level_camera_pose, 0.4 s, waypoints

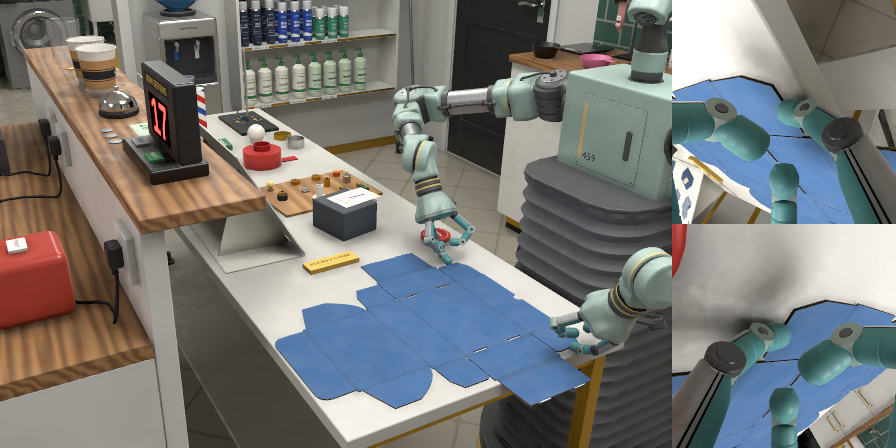R 251 734 1404, 26 84 -48, 40 -55 -74, 11, tips 0 -3 148, 16 9 108, -16 10 108. L 432 734 1073, -26 84 48, 40 55 -73, 12, tips 0 3 148, 17 -9 108, -17 -10 108. Base. Camera 1531, 0 42 91, 100 0 0
R563684601526584452540445426011t500500500i500500500m500500500 L608684518474584548540555427012t500500500i500500500m500500500 B500500500

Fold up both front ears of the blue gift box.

R566674596526583451540445427001t500505499i500500501 L605674524474584548540555426001t500497499i499500501 B500501500
